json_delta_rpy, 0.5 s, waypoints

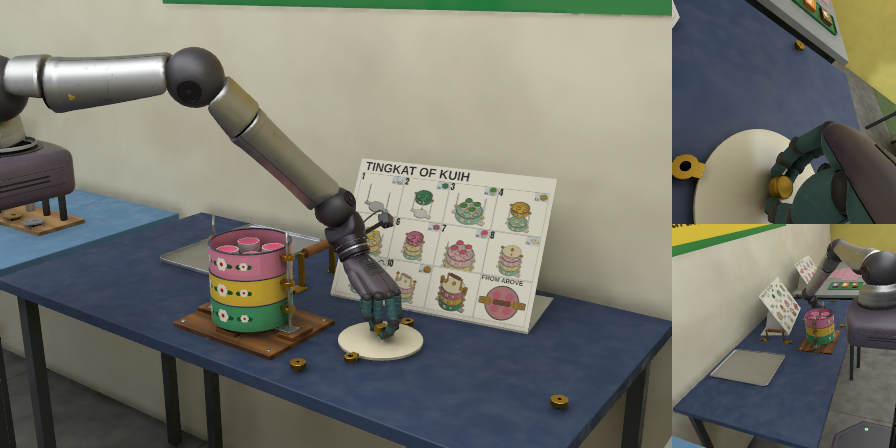R 444 -539 30, 0 0 -100, -25 -97 0, 19, tips 15 28 124, 24 62 125, 6 63 125, -10 40 66, -21 39 60. Base. Camera -689 -1319 659, 75 59 -30, 61 -79 -1

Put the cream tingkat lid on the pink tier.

{"arm": {"position": {"x": -0.1, "y": -0.2, "z": 18.9}, "grip": 0.02, "thumb": {"thumb_x": 1.1, "thumb_y": 13.2, "thumb_z": -2.9}, "index": {"index_x": -0.4, "index_y": -5.6, "index_z": -1.3}, "middle": {"middle_x": 0.2, "middle_y": -7.0, "middle_z": -2.1}, "ring": {"ring_x": 0.0, "ring_y": 0.0, "ring_z": -5.2}, "little": {"little_x": 1.1, "little_y": 1.0, "little_z": -4.7}}, "base": {"forward": -0.2, "left": 0.0, "turn_left": 0.0}}
